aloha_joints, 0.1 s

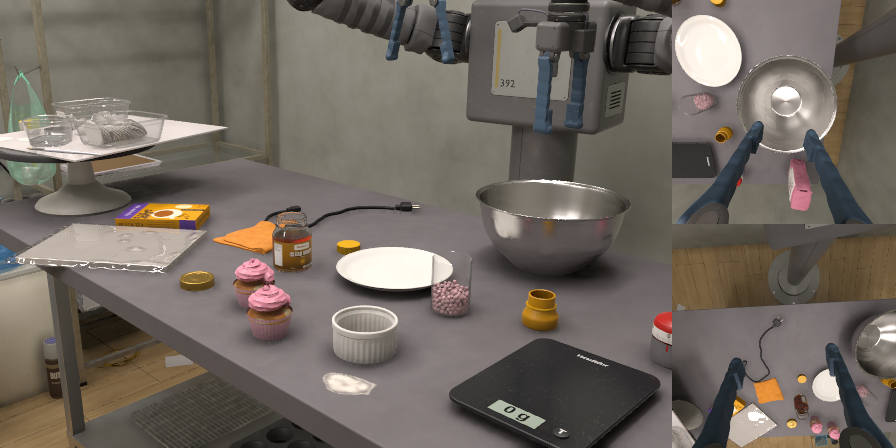R joints 111 44 -68 130 -104 135 -136, 301 -158 341, 0 0 -100, 0 100 0, 124. L joints 99 49 -77 115 -124 134 -85, 437 211 260, -2 -1 -100, -96 26 1, 64. Camera 1610 691 463, -74 -61 -30, -63 77 0
[1.728, 0.858, -1.339, 2.014, -2.164, 2.331, -1.491, 0.51, 1.935, 0.762, -1.179, 2.265, -1.814, 2.360, -2.368, 1.00]

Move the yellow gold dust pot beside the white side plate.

[1.636, 0.840, -1.332, 1.841, -2.303, 2.321, -1.063, 0.51, 1.934, 0.762, -1.180, 2.265, -1.814, 2.360, -2.369, 1.00]
